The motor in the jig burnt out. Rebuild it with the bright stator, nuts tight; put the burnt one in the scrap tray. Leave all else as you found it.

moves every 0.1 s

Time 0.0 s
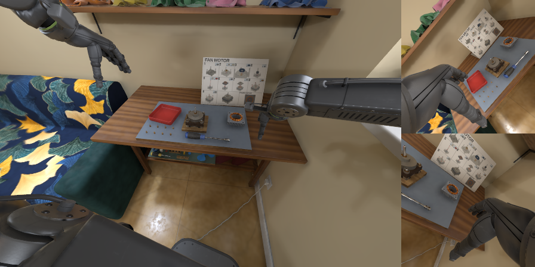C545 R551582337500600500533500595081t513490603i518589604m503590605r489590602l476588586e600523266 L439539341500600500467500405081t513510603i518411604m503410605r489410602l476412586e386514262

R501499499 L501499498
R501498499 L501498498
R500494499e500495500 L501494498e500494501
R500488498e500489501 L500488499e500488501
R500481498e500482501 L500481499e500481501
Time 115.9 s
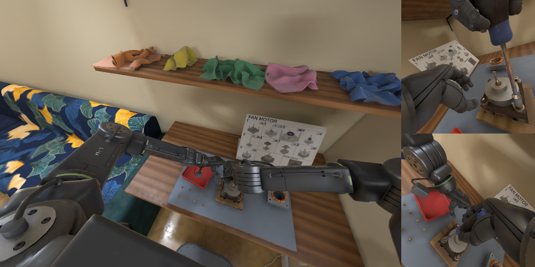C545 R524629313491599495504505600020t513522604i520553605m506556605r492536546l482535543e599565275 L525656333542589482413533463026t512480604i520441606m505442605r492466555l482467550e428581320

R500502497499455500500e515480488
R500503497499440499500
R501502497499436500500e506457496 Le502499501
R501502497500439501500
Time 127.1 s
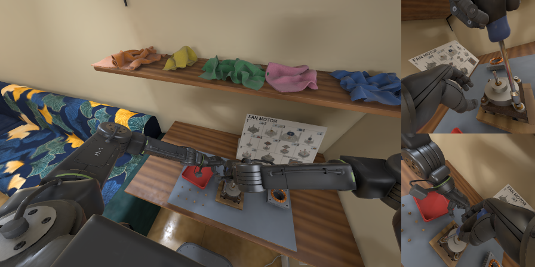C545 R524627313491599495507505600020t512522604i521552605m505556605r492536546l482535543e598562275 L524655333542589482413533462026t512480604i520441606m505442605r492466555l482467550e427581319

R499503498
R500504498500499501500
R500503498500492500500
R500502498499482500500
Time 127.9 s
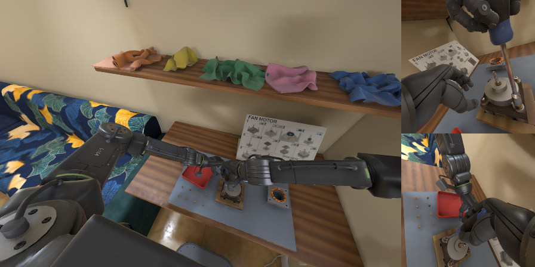C545 R524630312495599490456507590019t512523604i520552605m505557605r492536546l482535543e602555273 L525656333542589482413533463026t512480604i520441606m505442605r492466555l482467550e428582320

R501501497500447501500
R501501500500453501500e481464511
R501501502500458501500e495498504
R501501501500461501500e508533497
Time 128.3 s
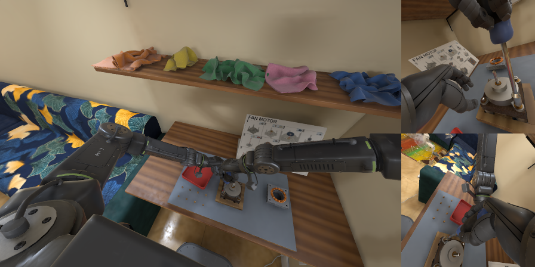C545 R524629312501599489416507553019t512522604i520552605m505556605r492536546l482535543e599543275 L525656333542589482413533463026t512480604i520441606m505442605r492466555l482467550e428581320

R501501498500461501500e511553495
R502501497499453501500
R503501497499440501500
R501501497499436501500e476530518
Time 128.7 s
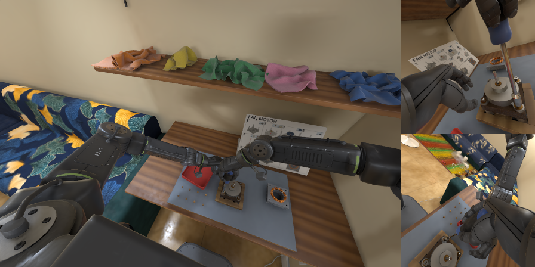C545 R525629312507599491400508506019t512523604i521552605m505557605r492536546l482535543e599558275 L524656333542589482413533463026t512480604i520441606m505442605r492466555l482467550e427581320

R500501498499440502500
R499499498499459501500
R500497498500481501500
R500496498500502500500
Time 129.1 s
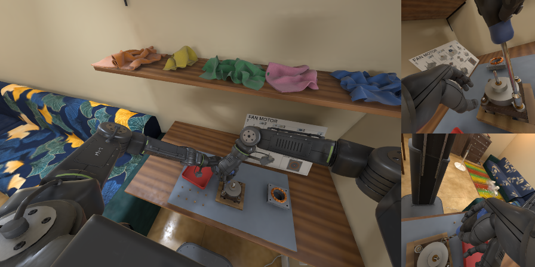C545 R525628312510599494410506457019t512522604i520552605m505556605r492536546l482535543e593562279 L525656333542589482413533462026t512480604i520441606m505442605r492466555l482467550e428581319

R500495498500517500500
R500496499500534500500e518490487
R499497499501552500500e523482483
R499498500501561501500
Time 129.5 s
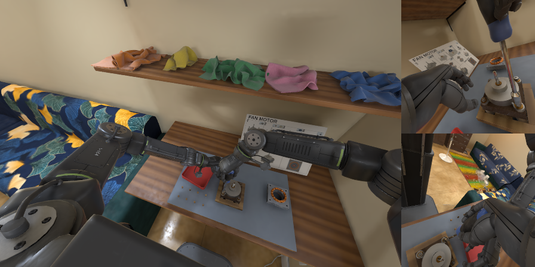C545 R525628312509599492401507485020t512522604i520552605m505556605r492536546l482535543e597560276 L524656333542589482413533462026t512480604i520441606m505442605r492466555l482467550e428581319

R499498499501561501500e518467485
R499498499501557502500
R499498499500554502500e505474494
R498498499500552502500
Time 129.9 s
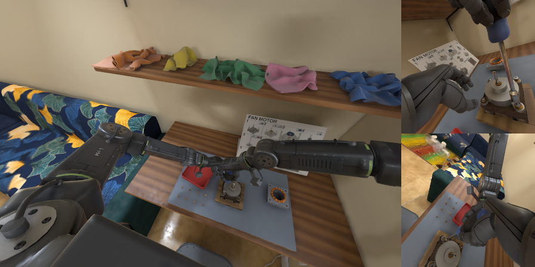C545 R525628312503599489410508542020t512522604i520552605m505556605r492536546l482535543e601549273 L524656333542589482413533463026t512480604i520441606m505442605r492466555l482467550e427581319

R497498499500552502500
R498498501501559501500
R500498502502566501500
R500498503502564501500e489535509
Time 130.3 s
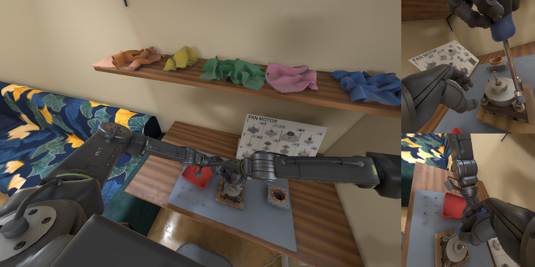C545 R524628312495599489458508591020t512522604i520552605m505556605r492536546l482535543e603557271 L524656333542589482413533463026t512480604i520441606m505442605r492466555l482467550e427581319

R500498502503554501500e481521515
R500498501502536500500
Rt501510498i499499500
hold
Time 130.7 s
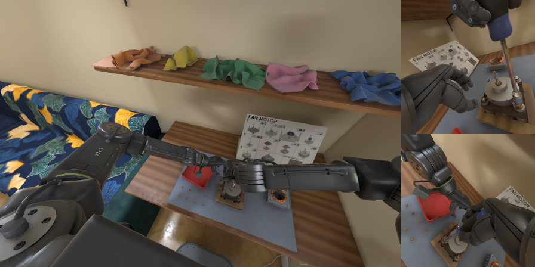C545 R524627313489599495505506600020t512522604i520552605m505556605r492536546l482535543e599562274 L525656333542589482413533462026t512480604i520441606m505442605r492466555l482467550e428581319

hold
hold
hold
R500501499
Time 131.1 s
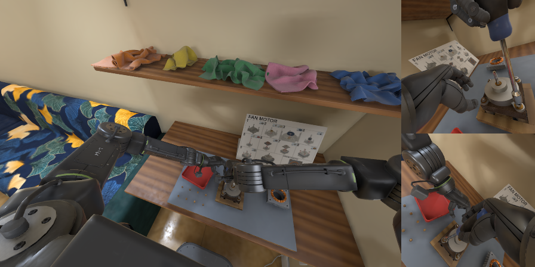C545 R524627313490599495507506600020t512522604i520552605m505556605r492536546l482535543e599562275 L524656333542589482413533462026t512480604i520441606m505442605r492466555l482467550e427581319

R500503500
R500504500
R500504499500499500500
R500503499500493500500
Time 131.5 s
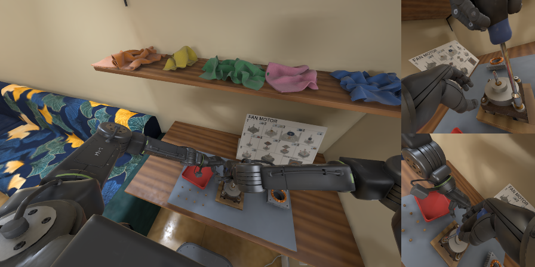C545 R524628313490599495506506600019t512522604i520552605m505556605r492536546l482535543e599563275 L524656333542589482413533462026t512480604i520441606m505442605r492466555l482467550e428581319

R500502498500482500500e508492494
R500502498500462500500
R500502497499444500500e514469490
R501502496499439500500
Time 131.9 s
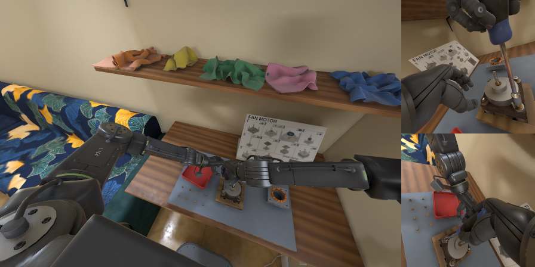C545 R524629313494599490464507593019t512523604i520552605m505557605r492536546l482535543e602559273 L525656333542589482413533463026t512480604i520441606m505442605r492466555l482467550e428581320

R501502496500442501500e496454502
R501502497500448502500e483453510
R502502499500453501500e484469510
R501502501500457501500e496504504
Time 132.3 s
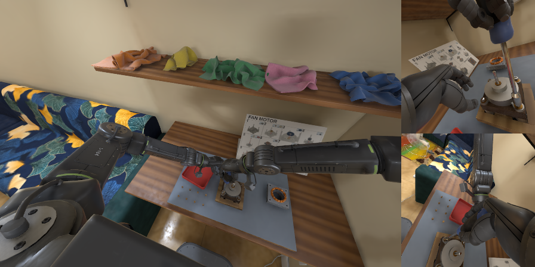C545 R524629312500599489418507557019t512523604i520552605m505557605r492536546l482535543e600544274 L525656333542589482413533463026t512480604i520441606m505442605r492466555l482467550e428581320

R501502501500459501500e508537497
R501502498500458502500e510553495
R502502497499449501500
R502502497499438501500
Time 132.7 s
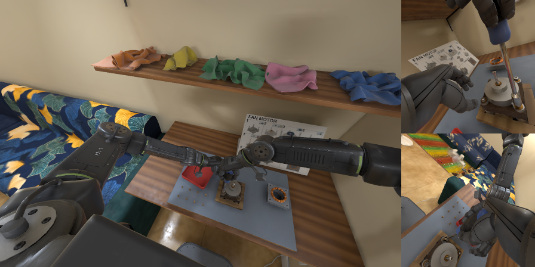C545 R525628312506599490401507511019t513523604i520552605m505556605r492536546l482535543e601556274 L524655333542589482413533463026t512480604i520441606m505442605r492466555l482467550e427581320

R501502497499436501500t499509498m500493498
R500501497499443501500e470519521
R500500498499463501500
R500497498500485501500
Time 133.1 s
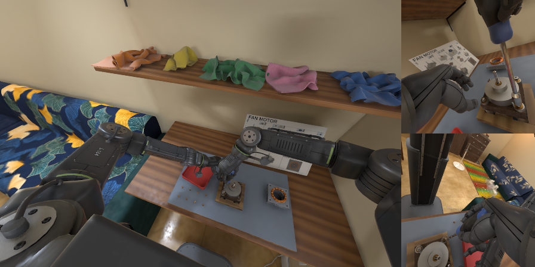C545 R525629312510599494410506456019t513522605i520552605m505556605r492536546l482535543e594563279 L525656333542589482413533462026t512480604i520441606m505442605r492466555l482467550e428581319

R500496498500505501500
R500496498500520500500e512495492
R500497498500538500500e520490486
R499498499500555500500
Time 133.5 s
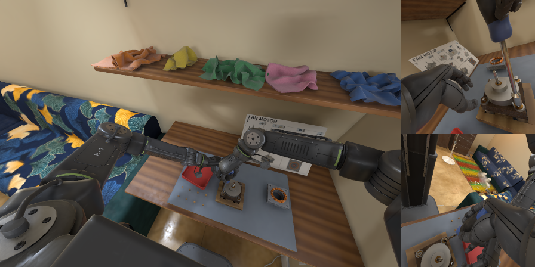C545 R525628312508599492402507480020t512522604i520552605m505556605r492536547l482535543e596562277 L524656333542589482413533462026t512480604i520441606m505442605r492466555l482467550e428581319

R499498500501562500500e524472482
R499498500501562501500
R498498499500558502500e512476489
R497498498500556502500e514507486 Le502500501
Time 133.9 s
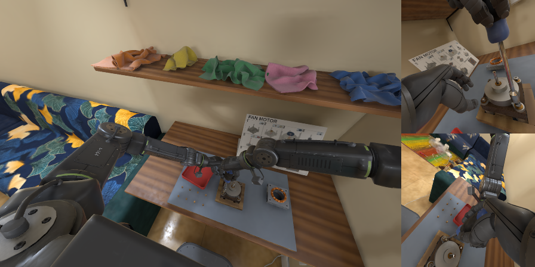C545 R525628312502599488412507546020t512522604i520552605m505556605r492536547l482535543e602552272 L524656333542589482413533463026t512480604i520441606m505442605r492466555l482467550e427581319

R497499498500557502500e513534485
R499498501501563501500
R501498503502570501500
R501497504503568500500
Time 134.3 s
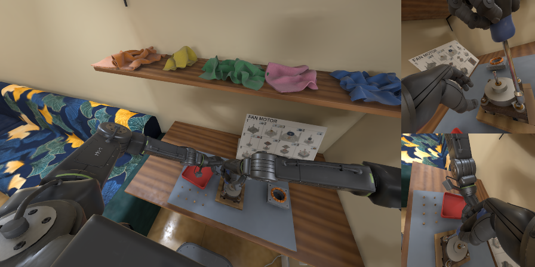C545 R524628312494599489462508592020t512522604i520552605m505556605r492536547l482535543e605563269 L524656333542589482413533463026t512480604i520441606m505442605r492466555l482467550e427581319

R500497503503559500500e482529512
R499499502502542500500
R500501500501524500500
R500503499
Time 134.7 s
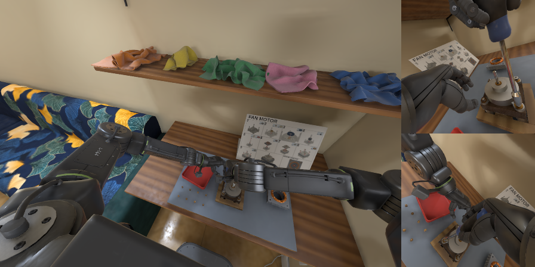C545 R524628313489599495506506600020t512522604i520552605m505556605r492536547l482535543e601571271 L525656333542589482413533462026t512480604i520441606m505442605r492466555l482467550e428581319

R501504498
R501504498500497499500
R500503498500489499500
R500502498500472499500e512487492
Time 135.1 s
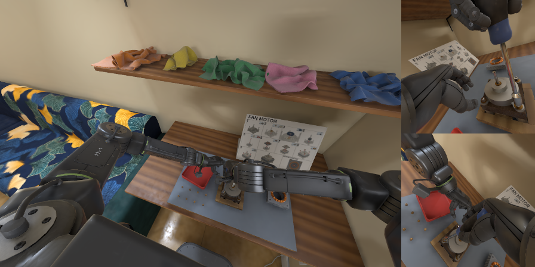C545 R524628313490599495501506600019t512522604i520552605m505556605r492536546l482535543e600572272 L525656333542589482413533463026t512480604i520441606m505442605r492466555l482467550e428581320

R500502497499451500500
R501502497499437500500e517467490
R501502496499432501500
R502502497500434501500
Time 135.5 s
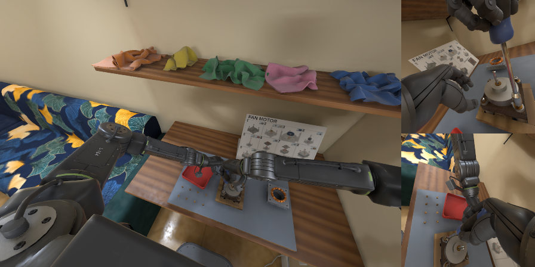C545 R524628312497599489439507579019t512523604i520552605m505557605r492536546l482535543e605563269 L525656333542589482413533463026t512480604i520441606m505442605r492466555l482467550e428581320

R502502499500437501500
R502502501500439502500
R501502500500437502500
R501502499499431502500
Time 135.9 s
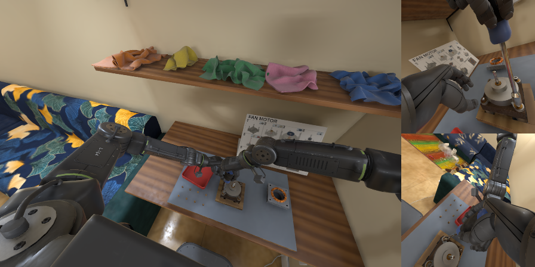C545 R525628312505599490403507521019t513523604i520553605m505557605r492536546l482535543e603558272 L525656333542589482413533463026t512480604i520441606m505442605r492466555l482467550e428581320

R501502498499430502500t498509498
R500502498499436502500
R499500498499453501500
R499498498500476501500
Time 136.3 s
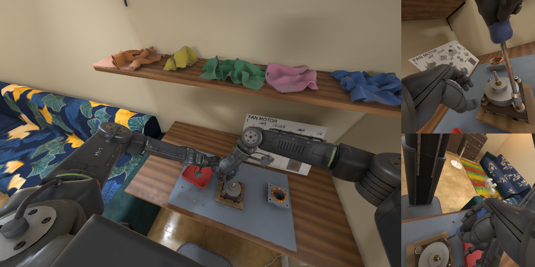C545 R525628312510599494410506458020t512522605i520552605m505556605r492536546l482535543e594565278 L525656333542589482413533462026t512480604i520441606m505442605r492466555l482467550e428581319

R499497498500498500500e498497502
R499496498500514500500e509495494
R500496499500530500500e517498487
R500497499501548500500e526496479
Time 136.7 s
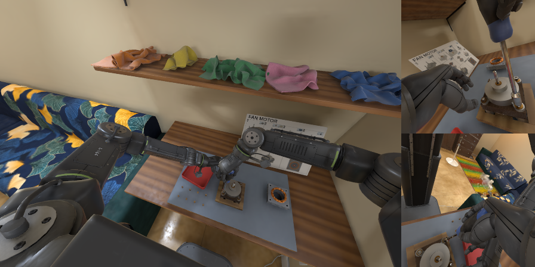C545 R525628312509599492404507474020t511522605i520552605m505556605r492536547l482535543e596565277 L524656333542589482413533462026t512480604i520441606m505442605r492466555l482467550e427581319

R499498500501562500500
R499499500501566501500e525478480
R498498500501566502500
R498498499501562502500e511479491 Le501499501
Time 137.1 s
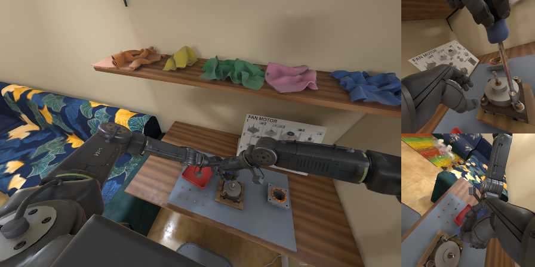C545 R525628312503599488411508545020t511522605i520552605m505556605r492536547l482535543e603559271 L524656333542589482413533463026t512480604i520441606m505442605r492466555l482467550e427581319

R498497499501560502500
R498498499501561502500
R499498501501567502500
R499498503502567501500e488532508
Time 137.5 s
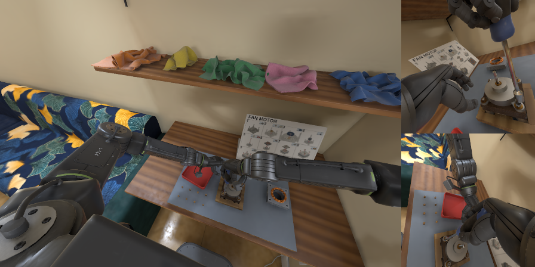C545 R524628312494599489460508591020t511522605i520552605m505556605r492536547l482535543e605562269 L524656333542589482413533463026t512480604i520441606m505442605r492466555l482467550e427581319

R500497503503559501500e480518516
R500497502503544500500e481503518
hold
R500499500501512499500t501510497
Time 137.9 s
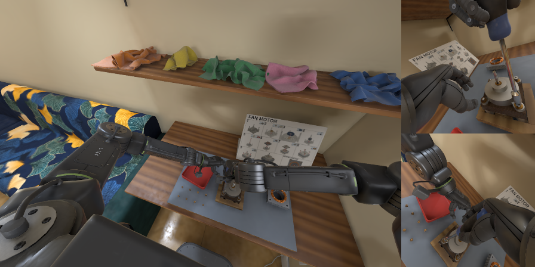C545 R524627313489599495505505600020t511522605i520552605m505556605r492536547l482535543e600566273 L525656333542589482413533462026t512480604i520441606m505442605r492466555l482467550e428581319

hold
hold
hold
R498501498
